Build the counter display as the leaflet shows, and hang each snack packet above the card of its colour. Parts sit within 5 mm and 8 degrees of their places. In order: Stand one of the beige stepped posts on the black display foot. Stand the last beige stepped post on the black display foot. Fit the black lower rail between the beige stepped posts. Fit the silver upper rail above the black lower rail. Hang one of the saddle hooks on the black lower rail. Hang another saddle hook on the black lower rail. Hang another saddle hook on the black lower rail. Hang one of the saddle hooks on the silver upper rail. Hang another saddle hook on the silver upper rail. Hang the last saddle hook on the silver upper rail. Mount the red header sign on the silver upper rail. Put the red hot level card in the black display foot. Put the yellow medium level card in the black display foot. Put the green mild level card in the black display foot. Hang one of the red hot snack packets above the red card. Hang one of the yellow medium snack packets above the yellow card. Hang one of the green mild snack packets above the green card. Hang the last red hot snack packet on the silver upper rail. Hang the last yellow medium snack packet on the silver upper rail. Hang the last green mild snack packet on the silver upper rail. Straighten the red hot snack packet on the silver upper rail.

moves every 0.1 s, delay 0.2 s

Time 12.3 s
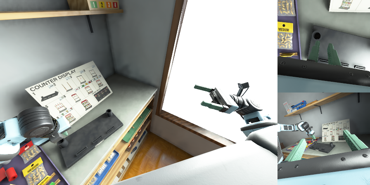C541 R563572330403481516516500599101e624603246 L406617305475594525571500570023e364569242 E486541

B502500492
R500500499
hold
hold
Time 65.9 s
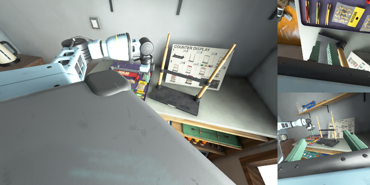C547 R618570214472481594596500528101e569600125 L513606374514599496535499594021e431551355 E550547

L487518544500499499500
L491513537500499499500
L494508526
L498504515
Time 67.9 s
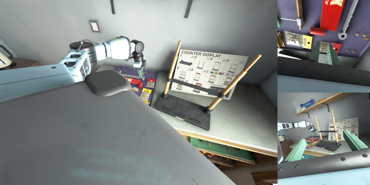C548 R618570214472481594596500528101e570600122 L504618403516599496531499595021e438554354 E550547

B509521500
B506515500
B503508500
hold
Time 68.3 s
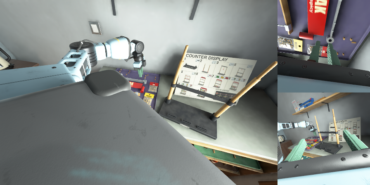C548 R618570214472481594596500528101e570600123 L504618403516599496531499595021e437554355 E550547

hold
hold
hold
hold
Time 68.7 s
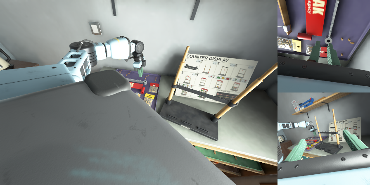C547 R618570214472480594596500528101e569600125 L504618404516599496531498595021e437554356 E550547

L493502503
L486504506500499499500
L475506511
L465508516499498499500
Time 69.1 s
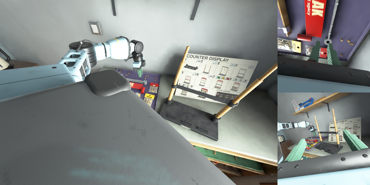C548 R618570214472481594596500528101e569600125 L502619404516599496531499595021e436554356 E550547

L460509518499497498500
L459510519499497498500
L464514516499497498500
L472520513499497498500
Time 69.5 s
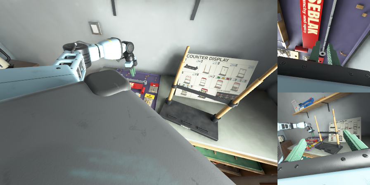C548 R618570214472481594596500528101e569600124 L487622411519598496528499596021e430555354 E550547

L482520509500498498500
L491515505500499499500
L496508502
hold
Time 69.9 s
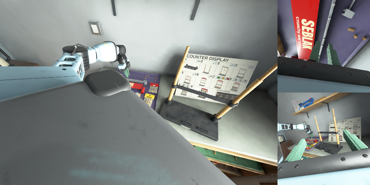C548 R618570214472481594596500528101e569600124 L476630416522597495524499597021e429557353 E550547

hold
L502501499
L505503498
L506507497
L506511497
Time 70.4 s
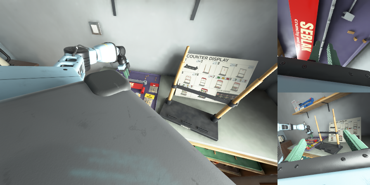C547 R618570214472481594596500528101e569600125 L476631417522597495524499597021e429558353 E550547

L505513498
L504513499
L503512500
L502511500
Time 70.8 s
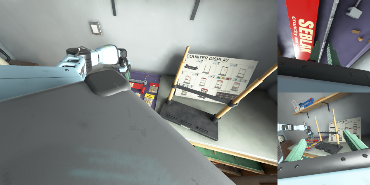C547 R618570214472481594596500528101e569600125 L478636416522597495524499597021e431560354 E550547

L501508499
L501505499
hold
hold
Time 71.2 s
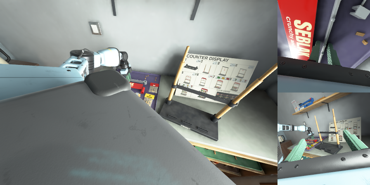C547 R618570214472481594596500528101e569600125 L479640415522597495524499597021e433562354 E550547

L499500500501500500480
Le499496501
L500500500
hold
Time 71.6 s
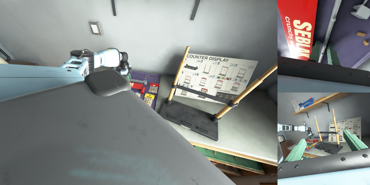C547 R618570214472481594596500528101e569600125 L479641415522597496524499597021e433562354 E550547

hold
hold
L500495500
L500490500
L500482499
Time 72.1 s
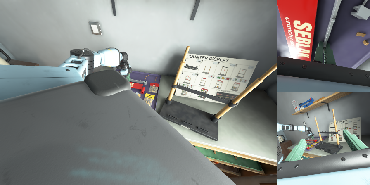C547 R618570214472481594596500528101e570600125 L479641415522597496524498597005e433562354 E550547

L500475495
L500470487
L501469477499501500500
L503467468
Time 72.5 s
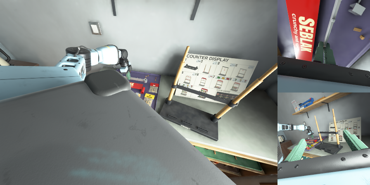C548 R618570214472481594596500528101e569600125 L479634414522597496524498597005e429558353 E550547

L506466461500502500500
L509466458
L512466458499502500500
L516465460499502499500
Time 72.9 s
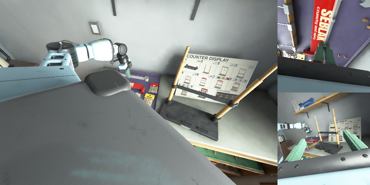C548 R618570214472481594596500528101e570600125 L481619401522598496526498597005e416551349 E550547

L518465461499502499500
L520465462499502500500
L522465464499502500500
L525465464499502500500
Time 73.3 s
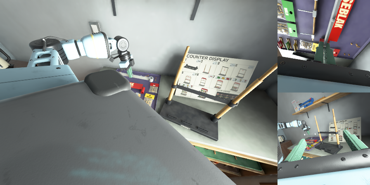C548 R618570214472481594596500528101e570600125 L487605383522597496528498596005e409547345 E550547

L527465465499502500500
L529465466500503500500
L530466467e524495513
L531467468499502500500
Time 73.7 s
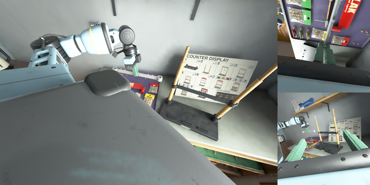C547 R618570214472481594596500528101e570600125 L497589367521598495531498595005e413546347 E550547

L532466469499502500500
L534467470499502500500
L535468472500502500500
L536468473500502500500
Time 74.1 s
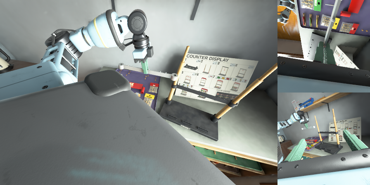C547 R618569214472481594596500528101e569600124 L510574353521598494534499594005e425544353 E550547

L538469474500502499500
L540470476500502499500e548482503
L541470478499502500500e549479499
L542471480500502500500
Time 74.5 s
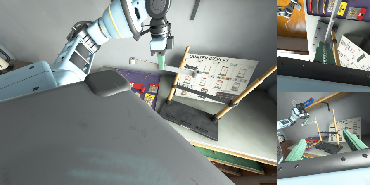C547 R618569214472481594596500528101e569600124 L525560340520598493537499593005e446539357 E550547

L544474483500502500500
L546475486500503500500e547476487
L547477490500503500500e543473483
L549481497500503499500e542478481
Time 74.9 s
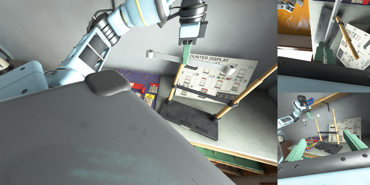C547 R618570214472481594596500528101e569600125 L544548332520598492539499592005e468530356 E550547

L550486503500503499500
L548493511501502499500
L543497516501502499500
L531501516
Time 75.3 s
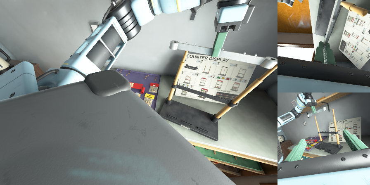C547 R618570214472481594596500528101e569600125 L563540330519598491543500590005e488521347 E550547

L519503512500501499500
L509502508
hold
L500500501501500500500
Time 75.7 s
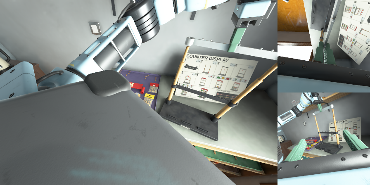C547 R618570214472481594596500528101e569600125 L580538336519598490546500589005e500519339 E550547

hold
hold
L499501500
L499502501
